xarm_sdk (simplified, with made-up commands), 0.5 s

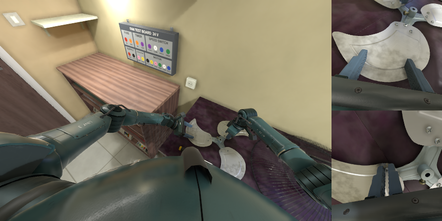R 512 -301 771, 0 -1 -100, -72 69 0, 8. L 503 -67 768, 12 -82 -55, -99 -14 0, 72. Base. Head 11 49. Camera 102 16 1395, 65 13 -75, 20 -98 0
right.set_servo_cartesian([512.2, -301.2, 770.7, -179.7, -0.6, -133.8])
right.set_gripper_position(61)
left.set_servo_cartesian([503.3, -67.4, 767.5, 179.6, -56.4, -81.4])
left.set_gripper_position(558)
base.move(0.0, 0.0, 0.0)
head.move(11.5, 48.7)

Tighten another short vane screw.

right.set_servo_cartesian([514.2, -300.8, 767.7, -179.9, -0.4, -134.9])
right.set_gripper_position(84)
left.set_servo_cartesian([499.2, -64.1, 748.4, 179.5, -54.1, -81.5])
left.set_gripper_position(560)
head.move(11.5, 48.5)
